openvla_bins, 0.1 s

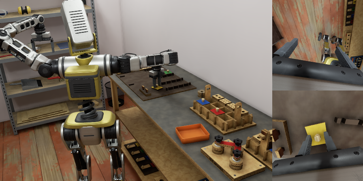R 154 -39 2096, 5 91 41, 75 -31 58, 36. L -606 -260 1877, 6 91 41, 100 -5 -2, 110. Base. Camera 1713, -6 -91 -41

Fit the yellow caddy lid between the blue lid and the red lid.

128 128 128 128 128 128 0 128 128 128 128 128 128 255 128 128 128
